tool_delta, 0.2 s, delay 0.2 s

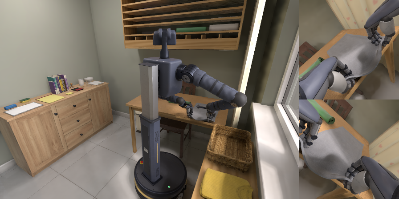R 520 721 1214, 5 99 9, 45 -10 89, 6, tips 15 31 124, 21 56 125, 4 48 125, -12 57 121, -28 90 109. L 373 722 1298, 14 99 -1, -77 10 -63, 1, tips 15 -34 124, 21 -52 125, 4 -49 126, -12 -54 122, -28 -55 109. Base. Camera 788, -1 39 92, 100 3 0

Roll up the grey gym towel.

R500498500504500500494t500506500i500492499m500499500r500492500l500500500 L500502500496502499499t500494500i500505499m500503499r500507500l500506500 B500500500
